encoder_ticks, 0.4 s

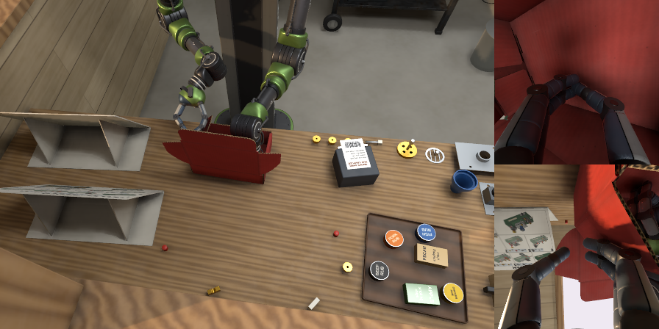R joints -36 -23 121 -73 -78 -30, 480 -144 130, 92 4 -39, -7 100 -6, 20, tips 0 -19 143, 12 18 144, -12 19 145. L joints -20 18 83 -10 -98 -92, 540 -1 16, -13 -49 -86, 32 80 -50, 0, tips 0 0 143, 12 -5 146, -12 -5 146. Torso joints 677. Base. Camera 1144 141 1057, -50 -8 -86, -8 100 -4
1638,1791,3426,1220,1161,1702,20,0,-19,143,12,18,144,-12,19,145,1822,2254,2992,1937,935,1006,0,0,0,143,12,-5,146,-12,-5,146,677,0,0,2048

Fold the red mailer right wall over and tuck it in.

1664,1806,3438,1345,1121,1696,41,0,-28,145,12,35,148,-12,26,146,1819,2251,2983,1933,948,1012,0,0,0,143,12,2,145,-12,-1,144,676,0,0,2048
